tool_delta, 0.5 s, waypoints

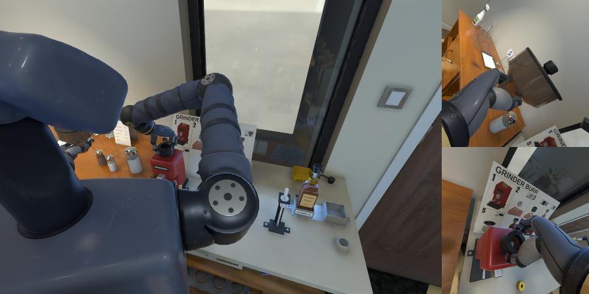R -232 530 709, 1 100 0, 69 0 72, 52, tips 15 13 124, 24 80 125, 5 79 125, -9 40 59, -21 39 54. L -497 460 655, 47 4 88, 88 -4 -47, 18, tips 18 -38 124, 24 -80 129, 3 -63 127, -13 -113 120, -31 -111 98. Base. Camera 763, 0 59 80, 100 0 0

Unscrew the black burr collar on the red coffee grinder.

R500500499500500386486t503537490i498479496m500479494r500501498l500501498 L501500500500500500485t503481494i499511499m500504499r500500500l500499499 B500500501
